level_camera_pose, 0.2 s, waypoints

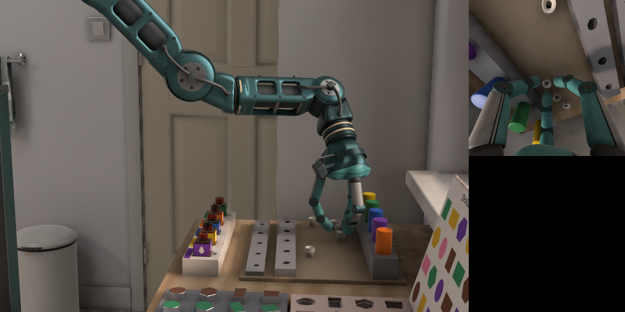R 201 380 1277, 0 100 0, -41 0 91, 27, tips 0 -22 152, 19 11 153, -19 11 153. Base. Camera 422, 0 19 98, 100 0 0
R550595569500600500459500591027t500500500i500500500m500500500 B500500500

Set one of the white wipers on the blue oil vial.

R550598569500600500459500591027
